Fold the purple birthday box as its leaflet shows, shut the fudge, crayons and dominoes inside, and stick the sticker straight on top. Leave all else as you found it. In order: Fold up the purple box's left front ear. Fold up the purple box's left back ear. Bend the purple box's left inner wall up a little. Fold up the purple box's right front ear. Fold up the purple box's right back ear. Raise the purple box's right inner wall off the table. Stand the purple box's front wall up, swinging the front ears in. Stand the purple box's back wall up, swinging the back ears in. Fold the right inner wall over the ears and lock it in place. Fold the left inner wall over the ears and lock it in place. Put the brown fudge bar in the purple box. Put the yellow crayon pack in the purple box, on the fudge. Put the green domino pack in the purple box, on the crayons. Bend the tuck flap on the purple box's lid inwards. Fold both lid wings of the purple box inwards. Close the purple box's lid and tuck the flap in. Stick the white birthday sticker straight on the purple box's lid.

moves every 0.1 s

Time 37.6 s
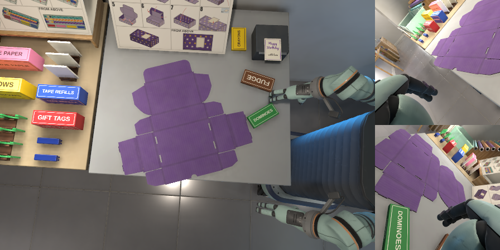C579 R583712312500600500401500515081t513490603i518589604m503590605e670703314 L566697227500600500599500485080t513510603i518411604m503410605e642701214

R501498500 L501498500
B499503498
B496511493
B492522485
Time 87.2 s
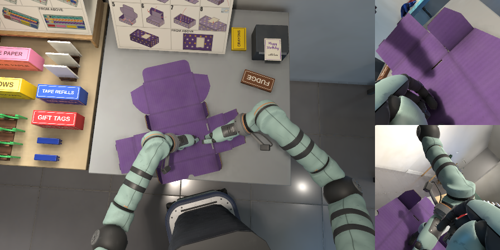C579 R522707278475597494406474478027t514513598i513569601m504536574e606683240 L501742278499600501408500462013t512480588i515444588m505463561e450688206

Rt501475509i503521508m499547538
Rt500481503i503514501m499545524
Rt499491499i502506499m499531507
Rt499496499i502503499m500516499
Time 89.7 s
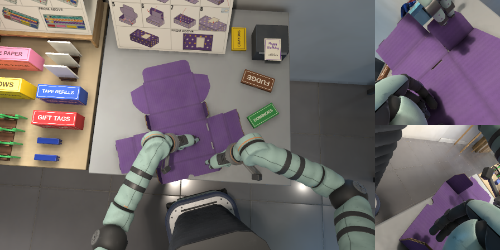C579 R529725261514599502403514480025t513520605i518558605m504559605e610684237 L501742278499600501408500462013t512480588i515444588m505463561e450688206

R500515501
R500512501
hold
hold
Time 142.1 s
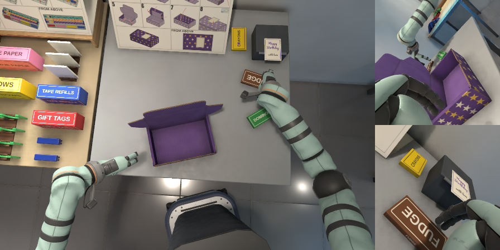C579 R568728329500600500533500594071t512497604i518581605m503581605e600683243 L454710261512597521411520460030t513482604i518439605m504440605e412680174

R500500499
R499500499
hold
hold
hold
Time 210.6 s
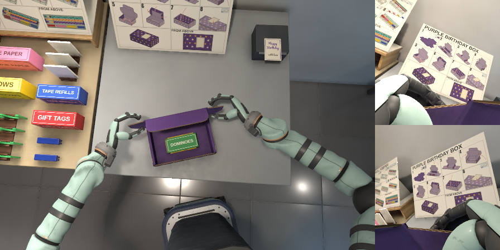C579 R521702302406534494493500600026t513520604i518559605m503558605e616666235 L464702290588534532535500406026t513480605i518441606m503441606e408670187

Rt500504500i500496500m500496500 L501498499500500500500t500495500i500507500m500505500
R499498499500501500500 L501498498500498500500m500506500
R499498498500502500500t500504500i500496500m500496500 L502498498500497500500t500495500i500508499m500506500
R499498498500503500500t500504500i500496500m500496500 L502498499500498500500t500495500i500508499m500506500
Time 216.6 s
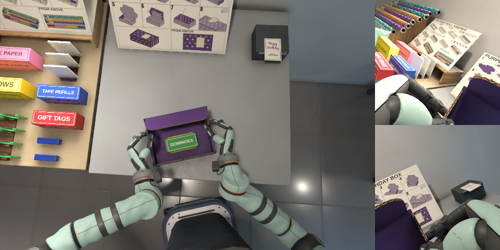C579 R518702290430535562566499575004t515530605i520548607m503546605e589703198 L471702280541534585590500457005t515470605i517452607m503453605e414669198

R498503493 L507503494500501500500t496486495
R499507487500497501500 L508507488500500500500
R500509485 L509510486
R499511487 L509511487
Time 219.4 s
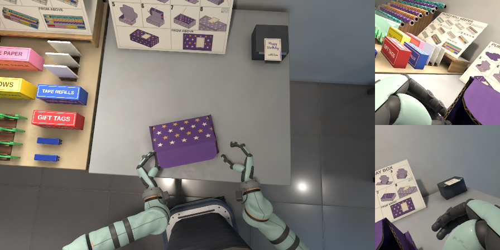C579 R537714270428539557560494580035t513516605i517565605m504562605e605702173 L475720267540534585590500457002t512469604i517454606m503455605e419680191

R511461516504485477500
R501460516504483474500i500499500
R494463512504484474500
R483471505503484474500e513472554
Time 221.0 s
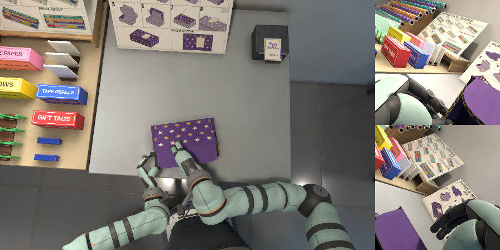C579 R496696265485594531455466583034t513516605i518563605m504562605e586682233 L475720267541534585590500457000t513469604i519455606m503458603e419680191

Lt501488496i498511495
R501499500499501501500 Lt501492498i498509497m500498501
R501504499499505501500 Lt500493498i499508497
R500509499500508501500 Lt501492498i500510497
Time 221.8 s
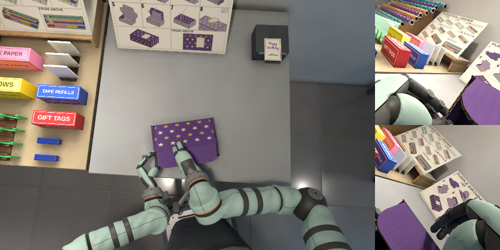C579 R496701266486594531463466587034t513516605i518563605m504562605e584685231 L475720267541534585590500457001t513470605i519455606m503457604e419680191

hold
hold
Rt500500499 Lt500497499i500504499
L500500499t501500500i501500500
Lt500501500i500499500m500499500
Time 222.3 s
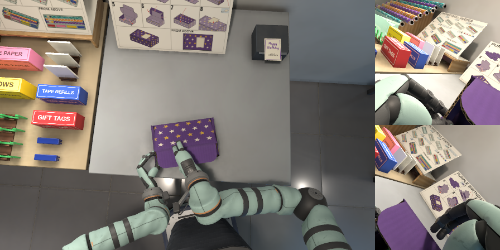C579 R496701266486594531463466587034t513516604i518563605m504562605e584685231 L475720267541534585590500457002t513470605i518454606m503457604e419680191

L501498498t500502500i500498500m500498500
L502497490t499502500i500498500m500497500
Rt500500501 L501497480t500503500i500497500m500496500
L490495476t500507500i500490499m500490501
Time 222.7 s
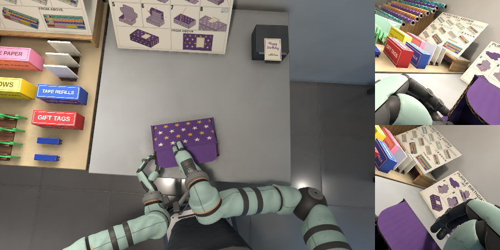C579 R496701266486594531463466587034t513516604i518563605m504562605e584685231 L475720263541534585590500457008t513473605i518451606m503454604e417680188

L477493477500501501500t500510500i500488499m500487501
Rt499500500 L469489487501507506500t499507499m500489501e469474488
L467487500502513512500t499504500e467462495
L475485513502519516500
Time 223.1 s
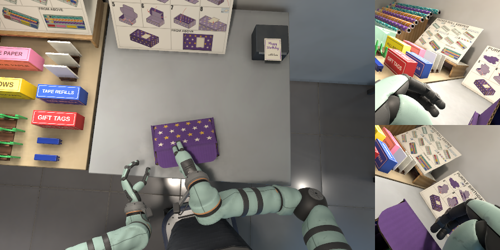C579 R496701266486594531463466587033t513516605i518563605m504562605e584685231 L463716257546538580585509447028t513481604i518440605m503441605e405670182

L485484521502522519500
L490485524502523521500
L491485525502524521500
L491484525502524521500
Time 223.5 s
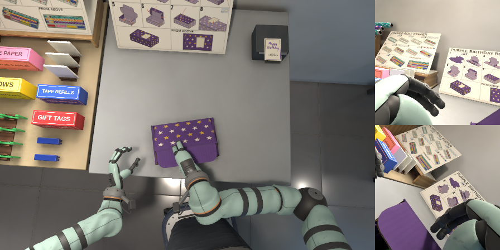C579 R496701266486594531463466587034t512516605i518563605m504562605e584685231 L457711267558551563555533423029t512482605i518439605m503440605e398654186

L493485525502523521500
L498488525503523521500
L504492525503524521500
L509496526502524521500e511489524
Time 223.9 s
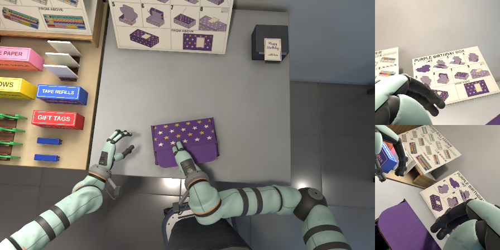C579 R496701266486594531463466587033t512516605i518563605m504562605e584685231 L456707278558568544511548413029t512482605i518439605m503440605e398645192

L512499526501523521500e516489530
Rt501500500 L514500526502522521500e523481537
L515501526502523521500
L517501525502523521500
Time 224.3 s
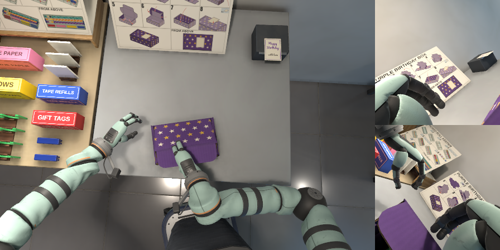C579 R496701266486594531463466587033t512516604i518563605m504562605e584685231 L461709290546584528464547419029t512482605i518439605m503440605e409636209

L519501523502523521500
L526502520502523521500
Rt500499500 L535504515502522521500e552493529
L543507508502520519500e547500521
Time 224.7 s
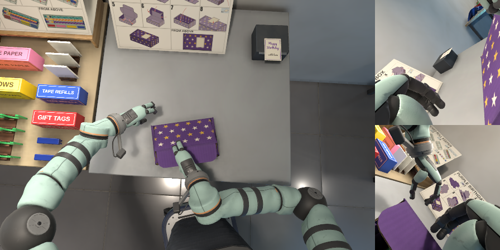C579 R496701266486594531463466587033t513517604i518563605m504562605e584685231 L472711299526595518426531440029t512482605i518439605m503440605e431629225

L548509503501518518500e546504517
L550509501501517517500e547508513
L546508501502516515500e546511509
L528504500502510509500e530509505
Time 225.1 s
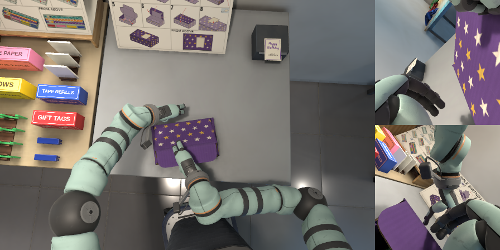C579 R496701266486594531463466587034t513516604i518563605m504562605e584685231 L492716300505599516407511464029t512482605i518439605m503440605e451631231

L509501498
hold
L499498498500500500500
hold
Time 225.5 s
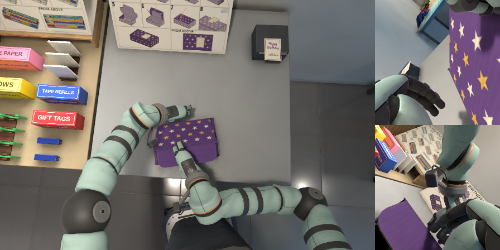C579 R496701266486594531463466587034t513516604i518563605m504562605e584685231 L494716300503599516406509467029t512482605i518439605m503440605e454632231

L500500499t500495499i500503500m500502500
R501499500 L499504499498500499500t500493499i500505500m500505500
R500499501 L497508498497500499500t500494500
L497510498497500499500t500496500i500505500m500505500
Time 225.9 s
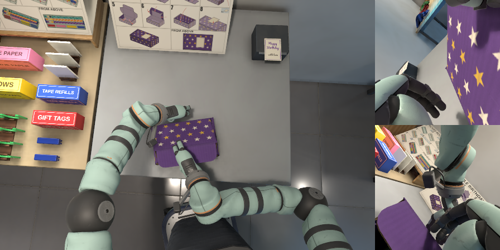C579 R496701266486594531463466587034t513515604i518563605m504562605e584685231 L494719300504599514406508467020t513476604i518443605m503444605e455635231

R499500501 L497511498497500498500t500497500i500505500m500505500e503523497
Rt499501500 L497510498497500499500t500496500i500505500m500505500e503524496
R500500501 L497509497497501499500t500496500i500505500m500505500
R500499501 L498506496t500496500i500505500m500505500
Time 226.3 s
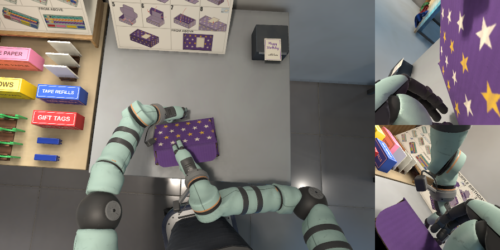C579 R496701267486594531463466587035t513515605i518563605m504562605e584684231 L493724300506599508406509467010t513472604i518449605m503450605e456644230

R500500501t500502500 L499505495t500496500i500504500
L500503495500499500500t501492498i500505498m500502499
R500500501 L501502495t500499500i500501500m500501500
R499505501t500502500 Lt500496498i500503499m500502499
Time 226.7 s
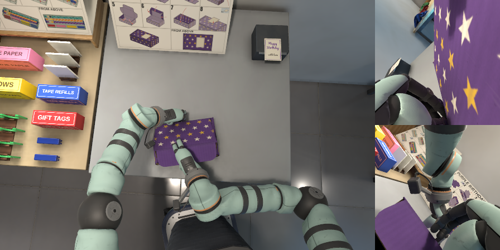C579 R496702267486594531463466587035t513515605i518563605m504562605e584684231 L493726298506599508406509466000t513466604i518454604m503453605e456645229

R499510501 L500499498t501490496i499507497m500504498
R500510502500501501500t500502500 Lt501494498i499505498m500502499
R499508506i500499500 Lt500499500i500501500
R498506509t501503500 Li500501500m500499501
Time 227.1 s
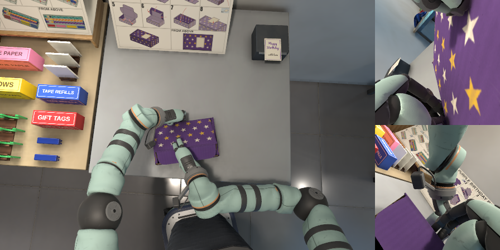C579 R496706269486594531464466587036t512514605i518563605m504562605e584685231 L493726298506599508406509466000t513464603i517455604m503456604e456645229

R498504510
R499502507t501505500
R500500503t500506499i500499500
hold
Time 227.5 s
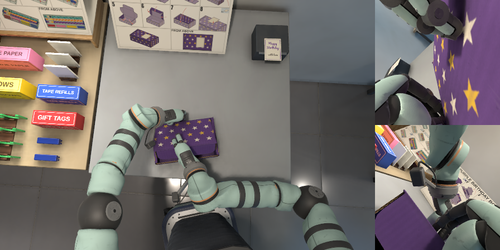C579 R495707272486594530464467587036t513514605i518562605m504562605e584684232 L493726298506599508406509466000t512464603i517455605m503455604e456645229

Rt500507499
Lt501498500
R500501500501500500500 Li500503499m500501500
R500507496502500500500 Lt501498499
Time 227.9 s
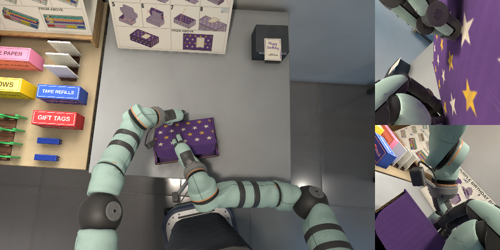C579 R495707272486594531464466587035t513515605i518563606m504562605e584684232 L493726298506599508406509466000t512464603i517455605m503455604e456645229

R501513492504500501500t500506499e504504496 Li500502500
R502516491508500504500t500506499e507506493 Lt501500500i500501500m500499500
R502516491510500504500e507508490 Lt501501501
R501516492504500501500e503506493
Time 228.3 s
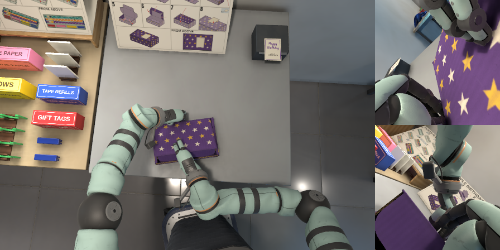C579 R496713269482590541466456583036t513515604i518564606m504563605e586687228 L493726298506599508406509466000t512465603i517455605m503455604e456645229

R500515493496500499500t500507499e499503497 Lt501501501i500500499
R500513495489500496500i500497499
R499515497485499493500m500496499 Lt501501500i500499500m500499500
R499518497484499493500t500505499i500490499m500492499 Lt501502500
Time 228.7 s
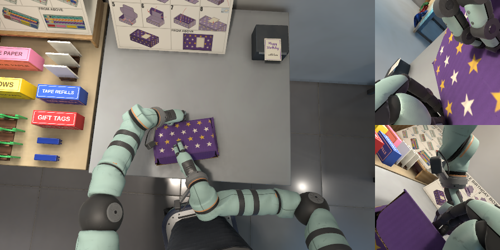C579 R496715267486594532464465587040t513519604i517571605m503572605e585687228 L493726298506599508406509466000t512465604i517455604m503455604e456646229

R499523497485500494500
R499528497487499494500t500502500 Lt501501500i501501500
R499500501501500500500 L499500501t501499500m500501500
hold
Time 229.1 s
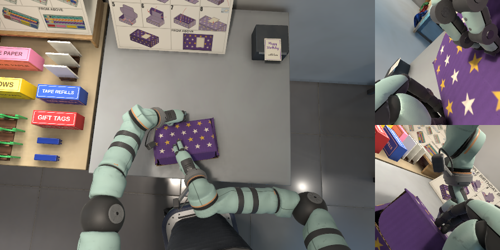C579 R496715266487595528464469588037t513521604i517570605m503570604e584687228 L493727298506599508406509466000t512466604i518455605m503454605e456647229

Rt500503499i500490500m501493500 Li500501500
hold
hold
R499503500501499500500t500505499i500493499m500496500 L500498496t500503501i500498501m500498501
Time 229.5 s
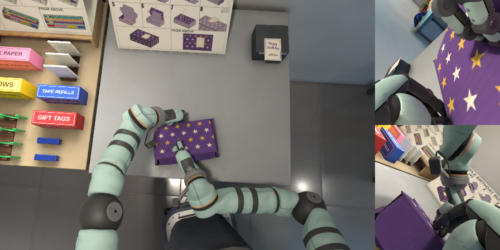C579 R496714267487595528465469588036t513518604i517567605m503567605e584687228 L493726298506599508406509466000t512465604i518455605m503455604e456646229

R499502501505499501500 L500498495
R499500501507499502500 L500497496i500499500
R499499502508499502500 L501498497
R499499503507499502500t500508499i500498500e504496503
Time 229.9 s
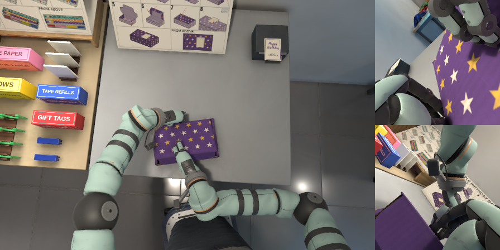C579 R495714267484592537464460584034t513516604i517562605m503563605e585688227 L492726297506599508406509466001t512467604i518454605m503453605e454644230

R500499503506499503500 Lt501501500
R500499502505500502500t500507499i500498500 Li500499500
Lt502502500
Rt500506500
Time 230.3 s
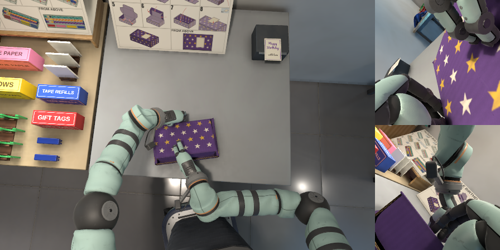C579 R495714268482589542465454582032t513517604i517561605m503563605e586687228 L493726297506599508406509466001t512467604i517454605m503453605e454644229

Lt502502501
R500500500
R499503500
R499505499 Lt503502501
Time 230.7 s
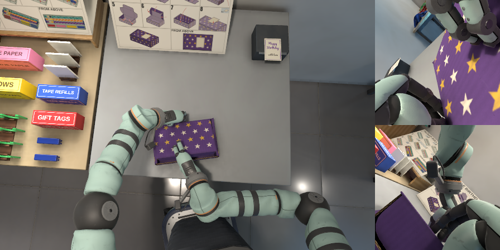C579 R495714268482589542465454582031t513518604i517560605m503563605e586687227 L493726297506599508406509466002t512468604i517454605m503453605e454644229

R500506498500501500500
R500507498499501500500
R500507497
R500507497499500499500 Lt503501500
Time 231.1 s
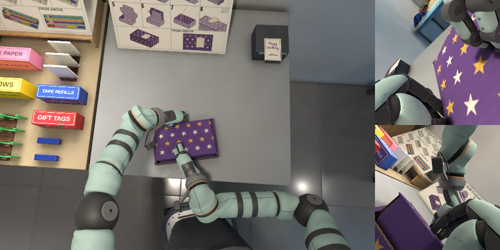C579 R495717267482589542466455582033t513517605i517561605m503563605e586689226 L493726297506599508406509466002t512468605i517453605m503453605e454644229

Li501500501
hold
hold
R500502497494500497500t500503499i500499500
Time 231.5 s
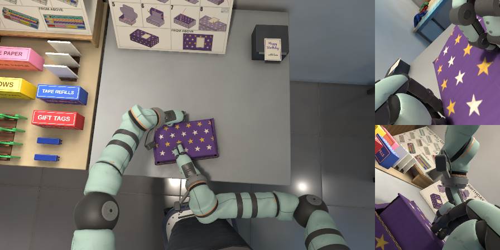C579 R495718267483589541466455583033t513516605i517562605m503563605e586689226 L493726297506599508406509466002t512468604i518453606m503453605e454644229

R501504495488500495500t500501500i500500501e495497504 Lt503501501
R500505495486500494500t500498500i500501500m500501500e494496505
R500505496486500494500t500496500i500501500m500502500e492498504 Li500500499
R500507497489500496500t500497500 Lt502500500
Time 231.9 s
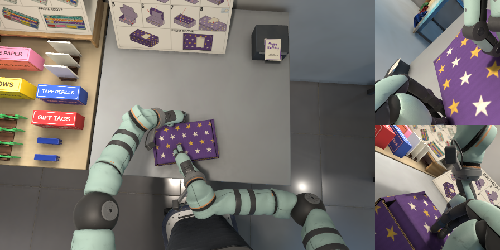C579 R496721264490597523463475589035t513516605i517564605m503564605e583688227 L493726297506599508406509466003t514469605i518454606m503453605e454643229

R500508497493500497500
R500508497495500498500 Lt501500499
R500507498496500498500m500499500
R500504499 Lt500500499
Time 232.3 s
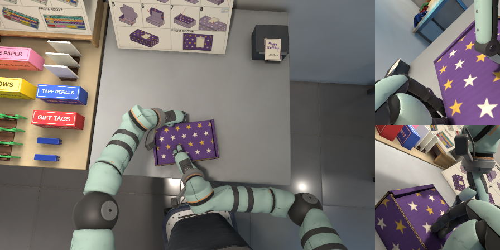C579 R496724264494599515462484591038t513515604i517565605m503566604e582688227 L493726297506599508406509466002t514469604i518453605m503453605e454643230

Li499500500
hold
Ri500498499
R501502499t499503500i501498500m501498501 L500496500t500504501i500496501m500496500
R501491499t499505500i500496501m501496501 L499486501t500511501i500490500m500490500
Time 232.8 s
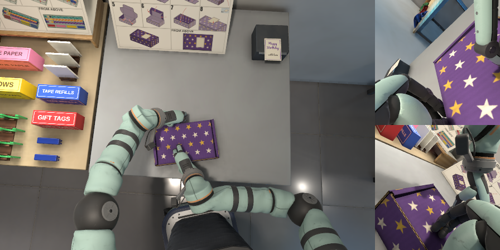C579 R496724264494599515462484591038t513515604i517564604m503566604e582688227 L493726297506599508406509466004t514469604i517453605m503452605e454643230

R503479500i500496501 L498475501t499511501
R514474503504502501500t500504500i500496500m500495500e512496504 L494470496500499500500t499506500
R527478505508504502500t500501500i500498500m500498500e525496501 L488470489499498500500
R536483507510505503500t501508498i500495499m500498499e533497496 L482473482499497500500
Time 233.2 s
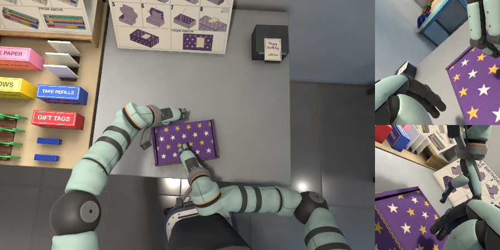C579 R502715265493598520465479591028t513520605i518560605m504560605e587687227 L490715296506599508407509465022t513478605i517444605m503443605e447630230

R541488508512505503500t500501500i500498500m500498500e538497493 L476476476498496499500
R541490509512506502500t500506499i500496500m500498500e538496492 L474478474497495499500
R541490509512506503500t501513497i500491498m500495499e537493491 L474479474497495499500
R541491509513506503500t500500501i500499500m500499500e538491489 L473479474498496499500
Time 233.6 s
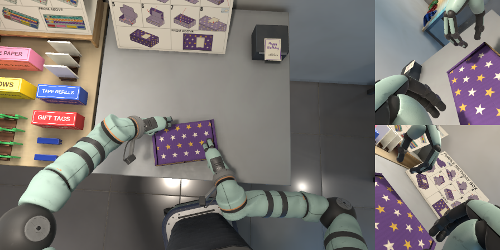C579 R520710270491592538474461588016t513527603i518554605m504557605e605685224 L479705286507600506410509458022t513478605i517443605m503443605e433615225

R541491509513506503500t500494501i500503500e535490488 L476480476498496499500
R541491509512506503500i500506501e534488487 L485488485
R542491509512506503500e532487486 L495496494
R541491509513506503500e530486486
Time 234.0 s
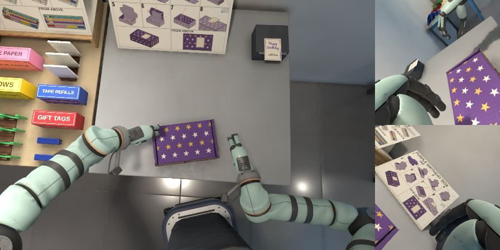C579 R539706275490583555484444581023t513522604i518557605m504557605e620680218 L472699279508600505412509454022t513478605i517443605m503443605e425608220

R538492509512505502500 L500499500499500500500
R523495505507503501500
R507497500
hold
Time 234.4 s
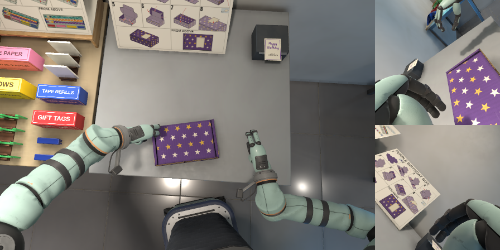C579 R549704278491576564489435575024t513521604i518558605m504558605e628676214 L472700279508600504412509454022t513478605i517443605m503443605e426608220

hold
hold
hold
B502499505
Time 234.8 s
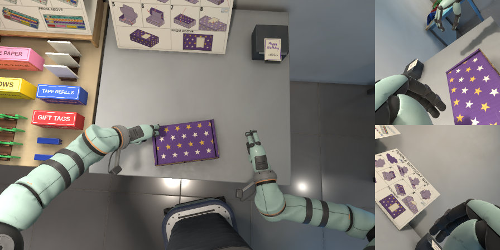C579 R549704278492576564489435575024t513521604i518558605m504558605e628676214 L472700279508600504412509454022t513478605i517443605m503443605e426608220

B508495519
B515490535
B519488544
B518488543
